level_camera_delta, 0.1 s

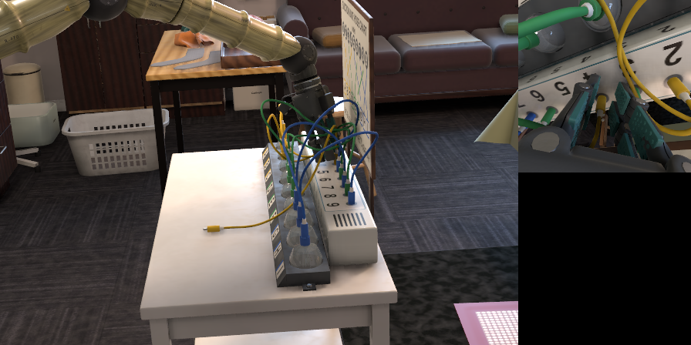R 123 614 1861, 25 95 -17, 59 -1 81, 25. Base. Camera 1515, -2 33 94, 100 6 0

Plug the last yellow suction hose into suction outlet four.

R500500500500500500501 B500500500
